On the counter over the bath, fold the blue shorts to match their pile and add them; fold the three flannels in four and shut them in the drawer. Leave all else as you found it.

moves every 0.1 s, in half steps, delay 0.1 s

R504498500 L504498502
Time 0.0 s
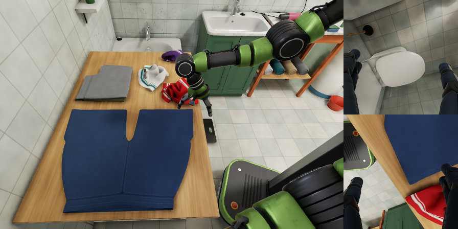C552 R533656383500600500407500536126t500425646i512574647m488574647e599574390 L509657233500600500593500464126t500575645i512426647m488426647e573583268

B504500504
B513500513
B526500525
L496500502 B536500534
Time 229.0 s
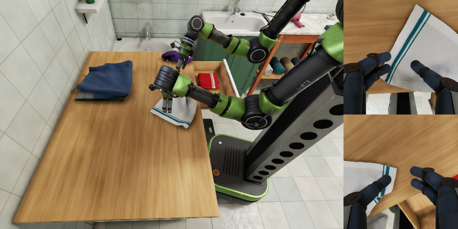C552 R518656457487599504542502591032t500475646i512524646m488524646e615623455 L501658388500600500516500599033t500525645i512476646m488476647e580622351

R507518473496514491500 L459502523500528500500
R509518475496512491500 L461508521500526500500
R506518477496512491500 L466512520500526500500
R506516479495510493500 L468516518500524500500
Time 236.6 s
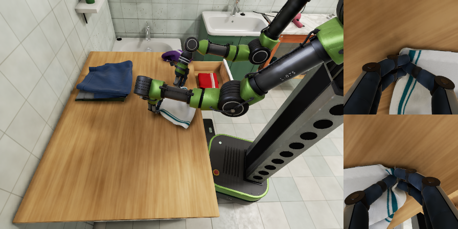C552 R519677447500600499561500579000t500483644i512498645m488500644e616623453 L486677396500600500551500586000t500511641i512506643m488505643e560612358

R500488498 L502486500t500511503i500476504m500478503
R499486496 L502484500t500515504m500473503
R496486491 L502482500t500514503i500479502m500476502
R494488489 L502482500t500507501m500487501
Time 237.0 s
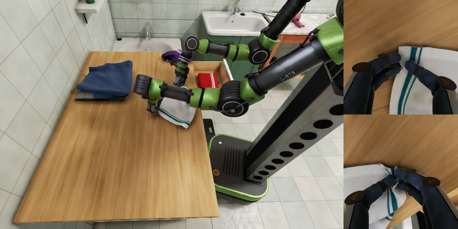C552 R519676447500600500561500579000t500483644i512498645m488500644e616623453 L486676396500600500551500586014t500519644i512488646m488488646e560613358

R493490484 L502482500
R491492482 L502486500
R490494480 L502488498
R489496482
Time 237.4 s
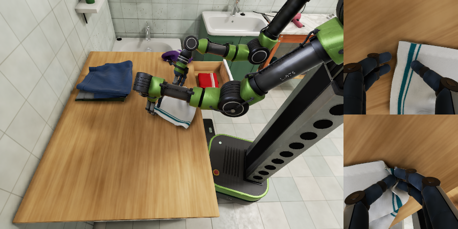C552 R517674445500600500561500579000t500483644i512498645m488500644e614623453 L486673396500600500551500586033t500526645i512476646m488476647e560613358

R491498484 L502494500
R494498489 L502496500
R498498491
hold
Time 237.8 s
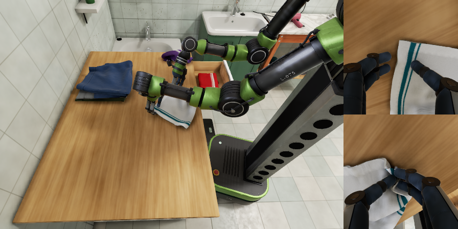C552 R515674442500600500561500579000t500483644i512498645m488500644e612622452 L486672396500600500551500586033t500526645i512476646m488476647e560613358

hold
hold
L504502503
L504504503500502500500
L505510507
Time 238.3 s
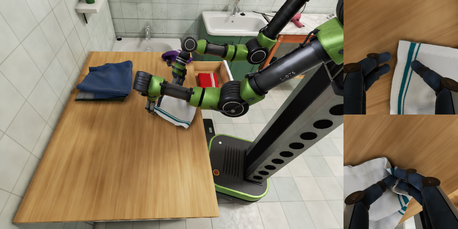C552 R515674441500600500561500579000t500483644i512498645m488500644e612622452 L486672396500600500551500586033t500526645i512476646m488476647e560613358

L505512507498504500500
L504514509
L504514509500504500500
L504512509500504502500
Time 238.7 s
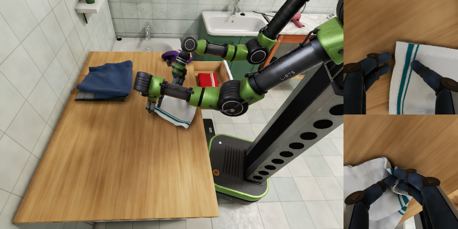C552 R515674441500600500561500579000t500483644i512498645m488500644e612622452 L486674398500600500552500585033t500526645i512476646m488476647e560612359

L505510507
hold
hold
hold
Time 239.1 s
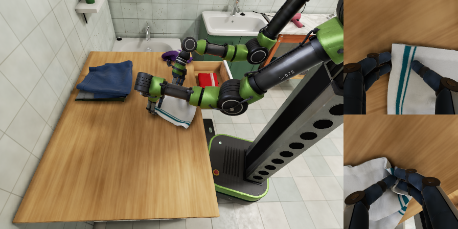C552 R515674441500600500561500579000t500483644i512498645m488500644e612622452 L486676399500600499554501584033t500526645i512476646m488476647e560612359

hold
L502502500
L502504500
L502504500
L502504498
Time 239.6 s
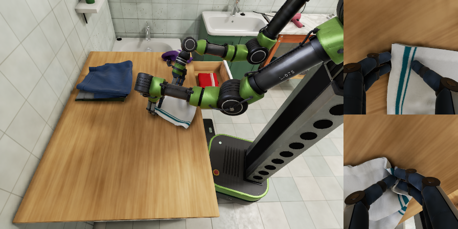C552 R515674441500600500561500579000t500483644i512498645m488500644e612622452 L486677399500600500554501584033t500525645i512476646m488476647e560612359

L502504498
hold
hold
L502504498
hold
Lt500501501
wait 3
Lt500495500i500504500m500506499
Lm500506500
